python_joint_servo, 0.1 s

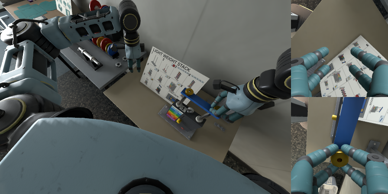R joints 89 66 -73 140 102 -100 84, 316 -193 370, 0 1 -100, 99 -15 0, 3, tips 19 -9 129, 19 10 130, -19 9 129, -19 -9 129. L joints 88 54 -83 112 91 -96 -98, 443 200 328, 0 1 -100, 91 41 0, 37, tips 19 27 131, 19 -26 131, -19 -27 131, -19 26 131. Torso joints 775. Base. Camera 114 21 714, 42 15 -90, 34 -94 0
right.servo_j([1.547, 1.144, -1.267, 2.440, 1.778, -1.752, 1.464])
right.gripper.move(0.003)
right.move_thumb(0.019, -0.009, 0.129)
right.move_index(0.019, 0.010, 0.130)
right.move_middle(-0.019, 0.009, 0.129)
right.move_ring(-0.019, -0.009, 0.129)
left.servo_j([1.532, 0.939, -1.443, 1.951, 1.580, -1.673, -1.710])
left.gripper.move(0.037)
left.move_thumb(0.019, 0.027, 0.131)
left.move_index(0.019, -0.026, 0.131)
left.move_middle(-0.019, -0.027, 0.131)
left.move_ring(-0.019, 0.026, 0.131)
torso.move(0.775)
base.move(0.000, 0.000, 0.000)

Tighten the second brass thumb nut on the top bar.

right.servo_j([1.562, 1.146, -1.275, 2.444, 1.784, -1.751, 2.078])
right.gripper.move(0.000)
right.move_thumb(0.019, -0.006, 0.128)
right.move_index(0.019, 0.001, 0.126)
right.move_middle(-0.019, 0.001, 0.126)
right.move_ring(-0.019, 0.000, 0.125)
left.servo_j([1.532, 0.941, -1.443, 1.953, 1.580, -1.672, -1.710])
left.move_thumb(0.019, 0.026, 0.131)
left.move_middle(-0.019, -0.026, 0.131)
